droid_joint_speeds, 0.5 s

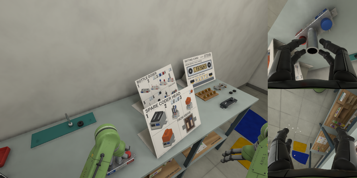R joints 40 -17 89 39 121 146 26, 402 -467 969, 0 0 -100, 57 82 0, 126, tips 18 -74 147, 18 74 147, -18 74 147, -18 -74 147. L joints -16 -46 83 81 42 -126 -37, 440 106 963, 30 -4 -95, 12 99 0, 37, tips 19 26 147, 18 -27 146, -18 -26 147, -18 26 146. Torso joints 732. Base. Head 4 36. Camera 119 5 1595, 81 6 -59, 7 -100 0

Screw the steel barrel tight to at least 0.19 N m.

[0.00, -0.01, 0.00, 0.01, 0.00, 0.00, 0.00, 0.00, 0.000, 0.000, 0.000, 0.000, 0.000, 0.000, 0.000, 0.000, 0.000, 0.000, 0.000, 0.000, 0.05, 0.36, 0.16, -0.69, 0.54, -0.64, 0.44, 0.71, 0.000, 0.000, 0.000, 0.000, 0.000, 0.000, 0.000, 0.000, 0.000, 0.000, 0.000, 0.000, 0.001, 0.000, 0.000, 0.000, 0.00, 0.00]
